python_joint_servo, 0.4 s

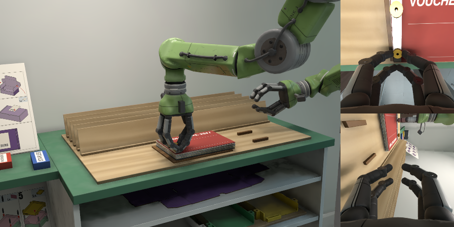R joints 14 -21 46 41 -132 101 33, 445 -37 931, 26 94 -21, 1 22 98, 19, tips 18 -17 147, 18 17 147, -18 17 147, -18 -18 147. L joints 25 -40 58 73 144 111 -155, 340 320 875, 0 0 -100, -6 -100 0, 14, tips 19 15 146, 18 -15 146, -18 -6 146, -18 4 146. Torso joints 847. Base. Camera -649 799 1257, 88 -41 -25, -43 -90 -3
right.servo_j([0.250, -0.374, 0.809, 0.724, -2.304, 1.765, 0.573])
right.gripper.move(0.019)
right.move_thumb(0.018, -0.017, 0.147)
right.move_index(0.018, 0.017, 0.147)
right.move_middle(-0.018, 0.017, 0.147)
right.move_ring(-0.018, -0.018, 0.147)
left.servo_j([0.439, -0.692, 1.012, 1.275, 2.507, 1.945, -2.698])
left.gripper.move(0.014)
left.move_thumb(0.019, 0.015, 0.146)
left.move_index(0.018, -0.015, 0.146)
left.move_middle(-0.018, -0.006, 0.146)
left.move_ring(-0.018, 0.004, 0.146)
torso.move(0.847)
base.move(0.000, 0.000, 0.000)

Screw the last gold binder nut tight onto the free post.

right.move_thumb(0.018, -0.017, 0.146)
right.move_index(0.018, 0.018, 0.147)
right.move_ring(-0.018, -0.017, 0.147)
left.servo_j([0.421, -0.683, 0.981, 1.313, 2.494, 1.969, -2.396])
left.gripper.move(0.019)
left.move_thumb(0.019, 0.018, 0.145)
left.move_index(0.018, -0.018, 0.146)
left.move_middle(-0.018, -0.009, 0.146)
left.move_ring(-0.018, 0.007, 0.146)
